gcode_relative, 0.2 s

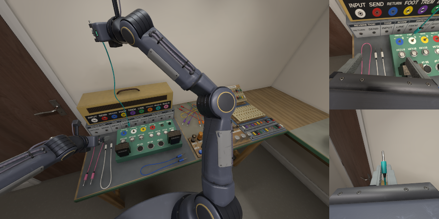R 605 77 672, 80 59 -10, 59 -81 0, 12. L 491 238 209, 66 -13 -74, -20 -98 0, 110. Base. Head -16 41. Camera 54 -22 726, 72 -21 -66, -28 -96 0

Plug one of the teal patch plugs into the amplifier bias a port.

T1 G91 G1 X0.0 Y0.0 Z0.0 A0.0 B0.0 C0.0 S0.0
